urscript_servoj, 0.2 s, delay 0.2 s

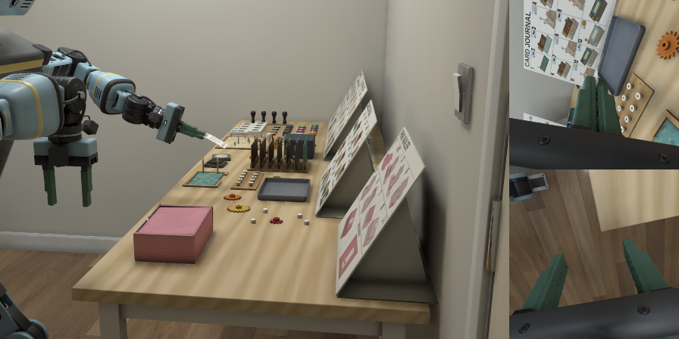R joints 112 51 -83 130 91 -95 -11, 381 -199 173, 0 -1 -100, 100 0 0, 61. L joints 94 97 -93 127 -9 -31 8, 503 462 182, 94 1 -34, -34 -1 -94, 0. Torso joints 415. Base. Camera 904 -1339 533, -13 96 -24, 99 13 0
servoj([1.9623, 0.8933, -1.4546, 2.2740, 1.5843, -1.6557, -0.1928]) # right
rq_move(113) # right
servoj([1.6422, 1.6931, -1.6194, 2.2123, -0.1527, -0.5362, 0.1359]) # left
rq_move(254) # left
set_torso([0.415])
set_base([0.000, 0.000, 0.0000])

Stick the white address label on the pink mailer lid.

servoj([1.8959, 0.7369, -1.4338, 1.9691, 1.5391, -1.5529, -0.3469]) # right
rq_move(237) # right
servoj([1.5988, 1.4888, -1.5930, 2.3434, -0.1248, -0.8703, 0.0936]) # left
rq_move(255) # left
